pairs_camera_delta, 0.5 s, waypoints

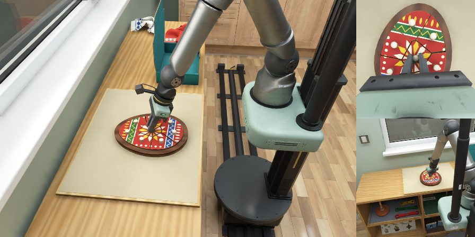R -101 28 997, -37 74 56, -20 -66 72, 15. Base. Camera 739, 0 -74 -67

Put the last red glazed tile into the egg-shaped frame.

position x=+0 y=+1 z=+1 grip=+15 | base forward=+0 left=+0 turn_left=+0.0
